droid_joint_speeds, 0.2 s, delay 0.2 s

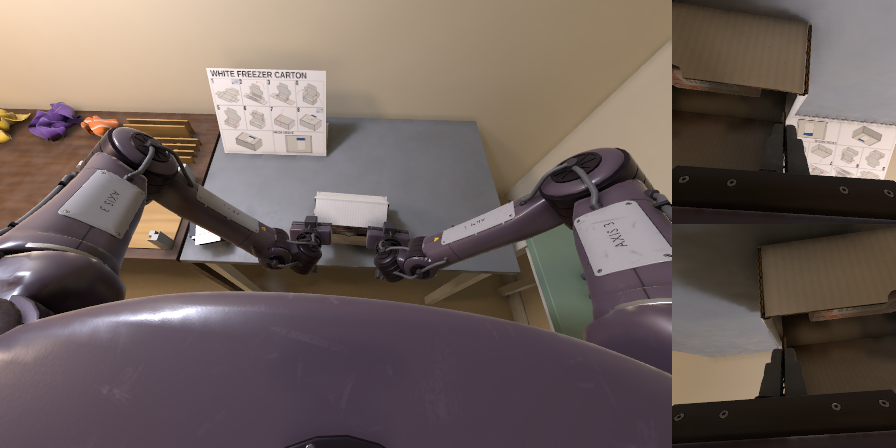R joints 74 21 -145 98 14 -70 129, 485 -109 117, 82 -1 -58, 3 100 2, 2. L joints 71 23 -142 97 20 -70 120, 485 101 118, 82 1 -58, -3 100 -3, 2. Torso joints 918. Base. Camera 120 6 809, 45 4 -89, 9 -100 0

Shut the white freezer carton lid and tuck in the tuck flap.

[-0.06, 0.02, 0.02, -0.01, 0.22, -0.01, -0.23, 1.00, 0.02, -0.02, -0.04, 0.01, 0.04, -0.03, 0.01, 1.00, -0.009, 0.000, 0.000, 0.00]
